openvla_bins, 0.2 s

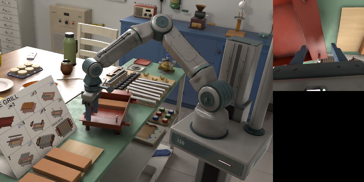R -200 104 1356, -7 90 43, -27 40 -88, 66. Base. Camera 802, 7 -90 -43

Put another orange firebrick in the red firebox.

117 144 96 128 131 130 154 128 128 128
